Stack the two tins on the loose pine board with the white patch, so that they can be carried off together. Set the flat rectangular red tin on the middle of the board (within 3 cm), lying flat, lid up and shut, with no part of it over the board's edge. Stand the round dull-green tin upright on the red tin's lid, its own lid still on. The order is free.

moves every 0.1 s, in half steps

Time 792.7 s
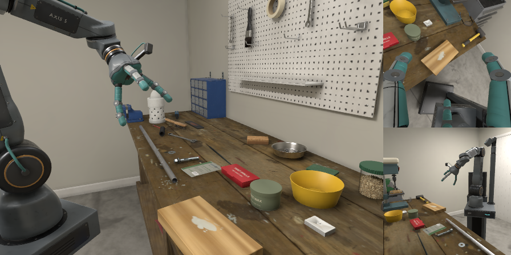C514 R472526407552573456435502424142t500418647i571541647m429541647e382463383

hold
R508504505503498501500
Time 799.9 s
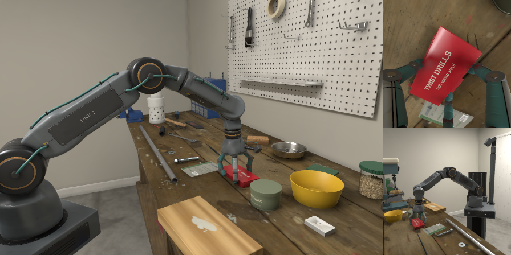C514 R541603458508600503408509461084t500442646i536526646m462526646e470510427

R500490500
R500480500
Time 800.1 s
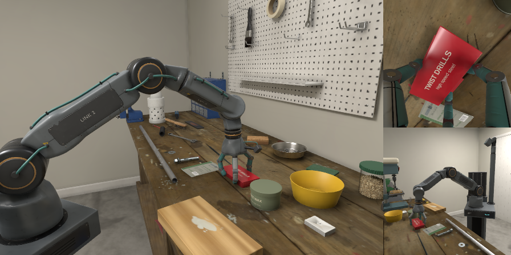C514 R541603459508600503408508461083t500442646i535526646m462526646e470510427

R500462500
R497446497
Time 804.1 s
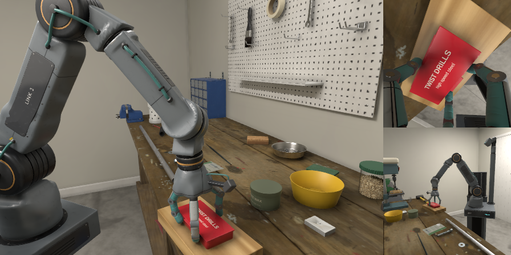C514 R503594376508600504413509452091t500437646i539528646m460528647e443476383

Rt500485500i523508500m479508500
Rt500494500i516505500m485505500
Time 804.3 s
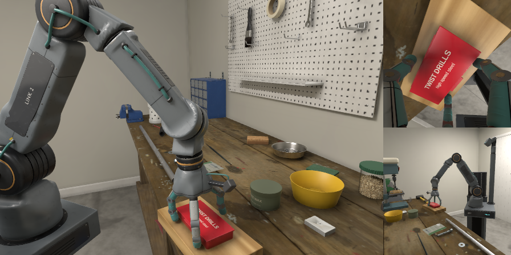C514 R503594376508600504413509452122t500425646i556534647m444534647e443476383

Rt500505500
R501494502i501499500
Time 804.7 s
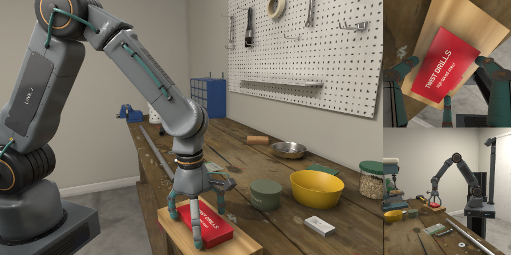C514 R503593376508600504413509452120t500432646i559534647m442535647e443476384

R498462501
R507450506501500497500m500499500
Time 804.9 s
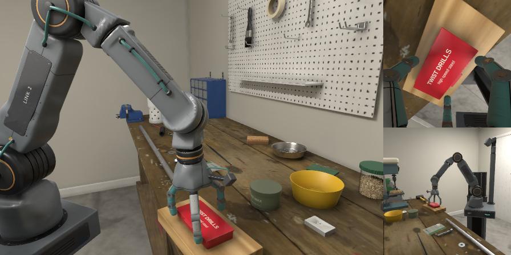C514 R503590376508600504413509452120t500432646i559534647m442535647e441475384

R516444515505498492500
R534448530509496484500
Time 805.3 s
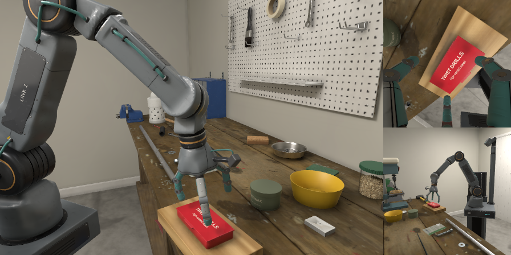C514 R509581381518598510415520451120t500432646i559534647m442534647e437473385

R579474563522494466500
R588480572521496465500
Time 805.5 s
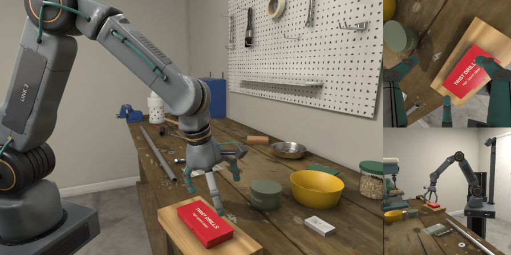C514 R517579387527595517419532451120t500432646i559534647m442534647e437473386

R595486578520496467500
R598488581519498470500
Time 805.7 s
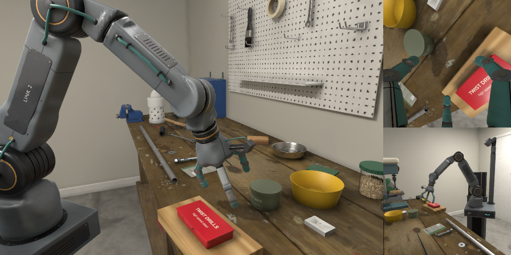C514 R525578393536591522423542452120t500432646i559534647m442534647e439474387

R601492582516498475500
R600496580514498480500
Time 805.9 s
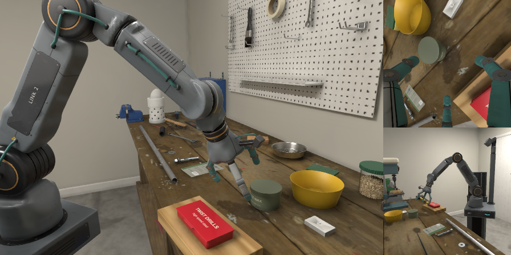C514 R534577400542587526426549454120t500432646i559534647m442534647e443476388

R597500579510498486500
R586502573507500489500
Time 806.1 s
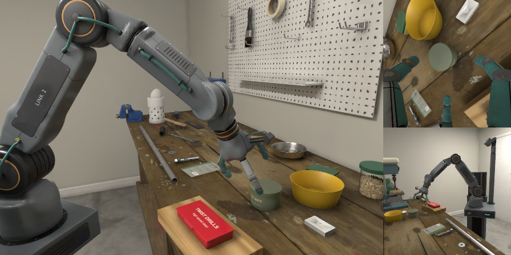C514 R543577407545585529428553455120t500432646i559534647m442534647e448479390

R574502562
R557502549
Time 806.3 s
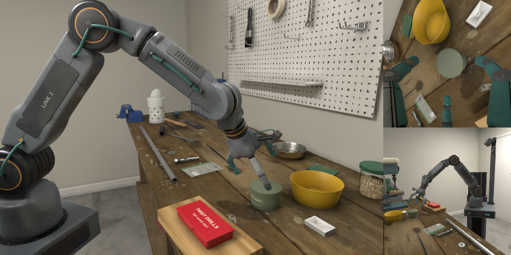C514 R549577412546584529429555455120t500432646i559534647m442534647e453482393

R541502536
R525502521
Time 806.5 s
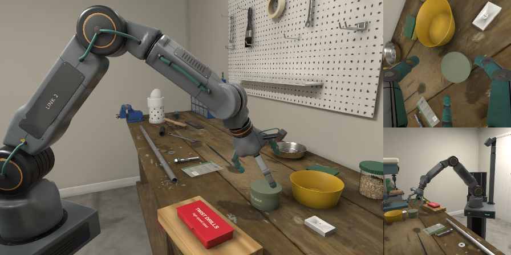C514 R553578415546584529429555455120t500432646i559534647m442534647e456485394

R512500510
R504498505
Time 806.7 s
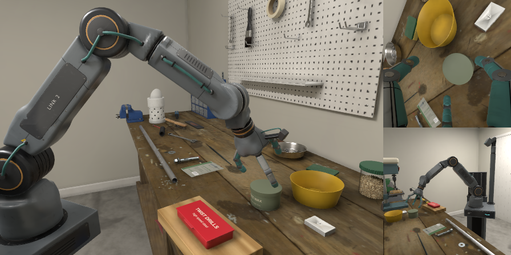C514 R554578415547583529429555456120t500432646i559534647m442534647e457485395

hold
hold
hold
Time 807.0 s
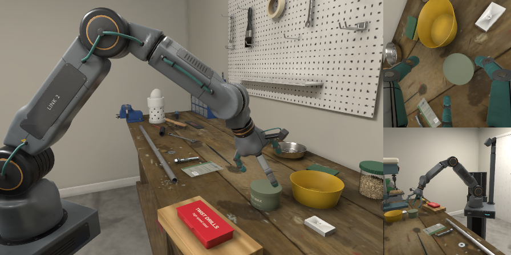C514 R554578416547583529429555456120t500432646i559534647m442534647e457486395

R505516502
R510534503
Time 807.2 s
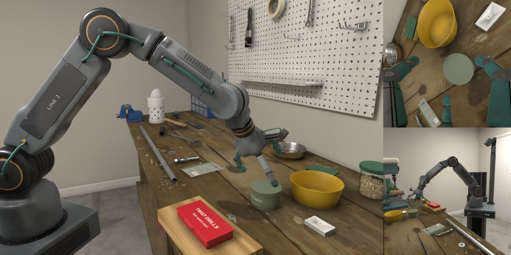C514 R554578416547583529430555456120t500432646i559534647m442534647e457486395

R515556505
R514564503
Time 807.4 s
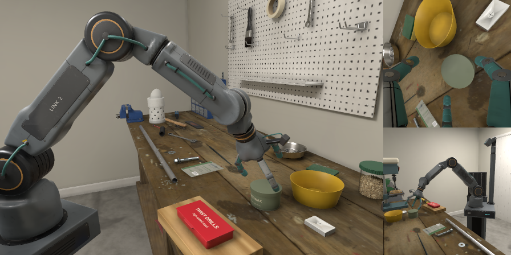C514 R555582416547583529429555456120t500432646i559534647m442534647e460488395

R508566504
R504562500
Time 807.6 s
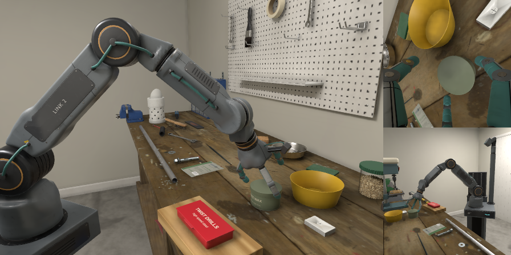C514 R556588416547583529429555456120t500432646i559534647m442534647e463491395

R501554502
R500546500
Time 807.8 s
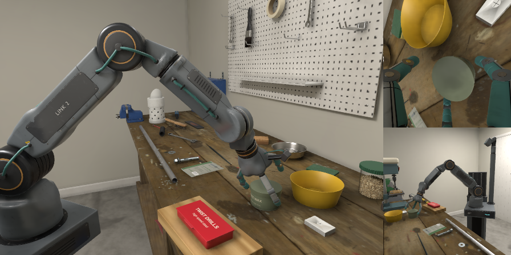C514 R557594416547583529429555456120t500432646i559534647m442534647e465494396

R500534500
R498524501
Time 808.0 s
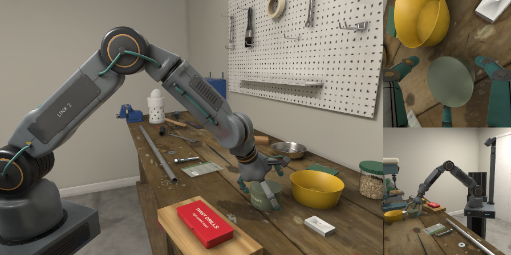C514 R557597416547583529429555455120t500432646i559534647m442534647e467495396

R498514501
hold
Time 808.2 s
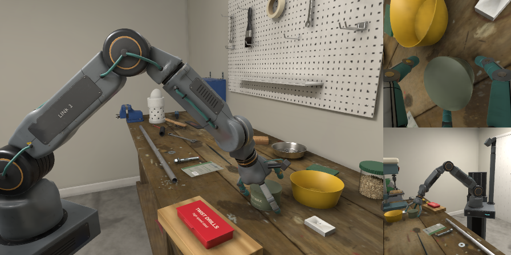C514 R557599416547583529429555456120t500432646i559534647m442534647e467496396

hold
hold
R497500499t500505500i497498500m503498500
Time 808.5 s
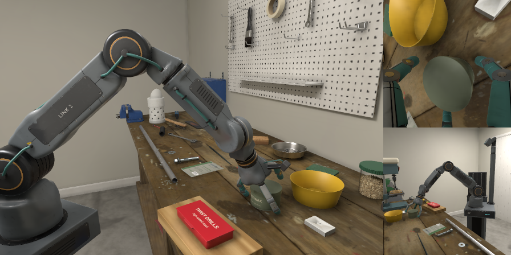C514 R557599416547583529429555456120t500432646i559534647m442534647e467496396

hold
R497500499i496498500m504498500
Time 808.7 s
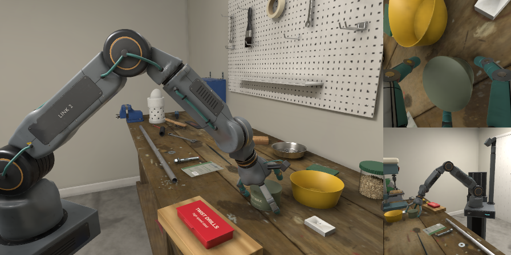C514 R557599416547583529429555456115t500435646i557533647m444532647e467496396

Rt500503500i496498500m504498500
Ri496498500
Rt500502500i496498500m504498500
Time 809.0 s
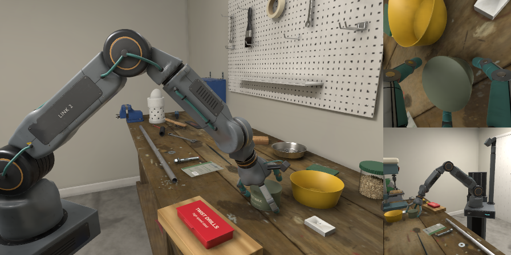C514 R557599416547583529429555456107t500438646i553531647m447531647e467496396

Rt500502500i496498500m504498500
Rt500503500i496498500m504498500
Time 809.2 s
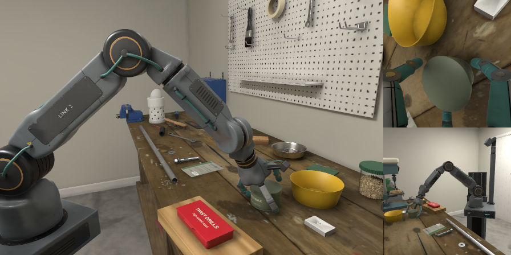C514 R557599416547583529429555456103t500439646i551530647m449529647e467496396

Rt500503500i496498500m504498500
Rt500504500i496498500m504498500
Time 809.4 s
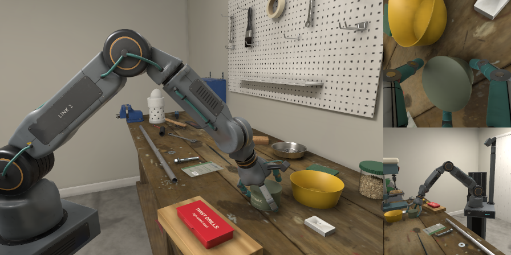C514 R557599416547583529429555456099t500441646i549528647m451528647e467496396

Ri496497500m504498500
Rt500503500i496497500m504497500
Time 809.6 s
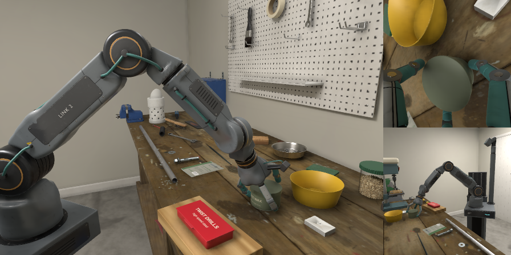C514 R556599416547583529429555456095t500443646i546527647m453528647e467496396

Rt500498500i496497500m499500500
Ri500500499m499500500
Rt500506500i492496499m508495499
R498498501t500516499i481489497m520488497
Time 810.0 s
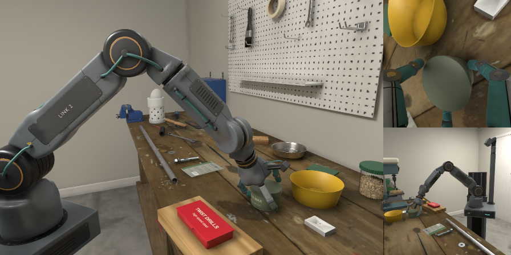C514 R557599416547583529429555456093t500443646i545526646m453527647e467496396

Rt500525497i470483493m531482493
Rt500526496i468482491m533481491
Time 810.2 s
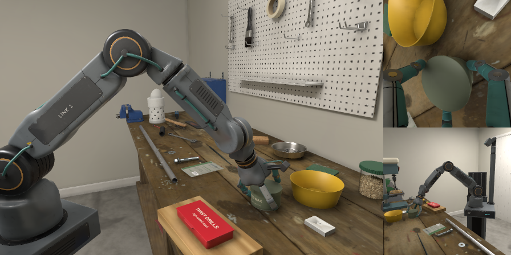C514 R556599416547583529429555456089t500445646i543524646m454526646e467496396

Rm533482492
hold
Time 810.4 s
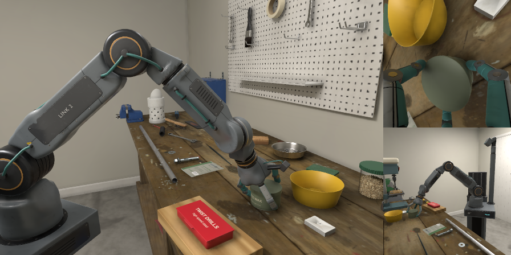C514 R556599416547583529429555456088t500446646i543524646m455526646e467496396

hold
R498490501
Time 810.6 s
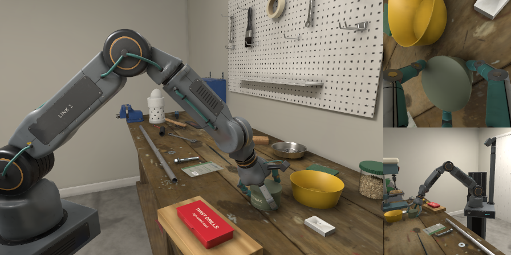C514 R556599416547584529429555456088t500446646i543524646m455526646e467496396

R498480501
R500462500
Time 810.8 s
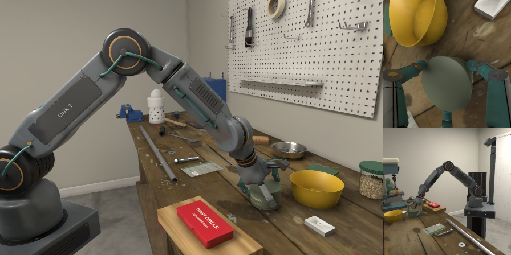C514 R556598416547584529429555456088t500447646i543524646m455526646e467496396

R500446500t500524497i468483491
R497428497
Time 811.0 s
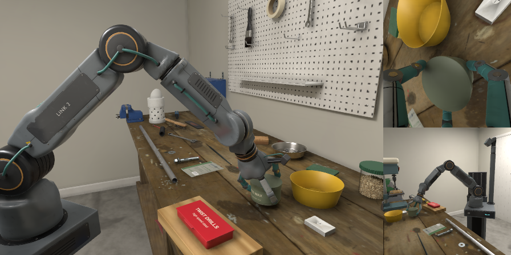C514 R556594416547583529429555456088t500447646i543525646m455526646e465494396

R489418493
R470410477502502499500m533481491
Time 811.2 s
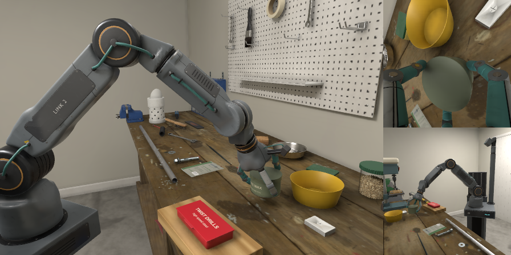C514 R556586416547583529429555456088t500447646i543525646m454526646e462491395

R447416460
R422436439500504500500i468483491
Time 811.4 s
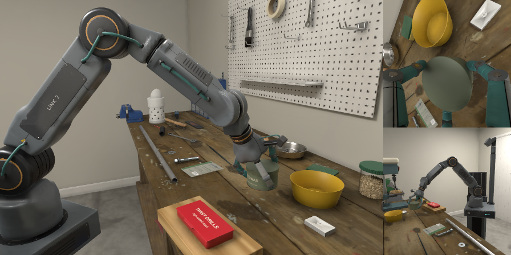C514 R551579412547583530429556457088t500447646i543525646m454526646e457486394

R407460428500504500500
R398480420500506500500t500523497
